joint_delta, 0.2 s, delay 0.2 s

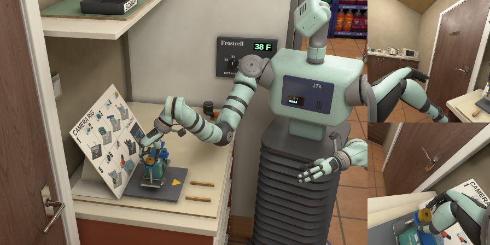R joints 53 9 30 90 17 -124 56, 580 -393 164, 0 0 -100, 75 -66 0, 20, tips 10 17 105, 14 61 106, 5 38 59. L joints 12 31 -16 135 45 -56 85, 434 88 183, 26 -86 -45, -95 -16 -25, 81, tips 13 10 103, 18 -89 104, 3 -89 105. Torso joints 280. Base. Camera 1554 294 952, -76 -43 -48, -49 87 -1

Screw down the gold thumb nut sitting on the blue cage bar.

R500500500500500500500485t488512500i512489499m500500500 B500500500
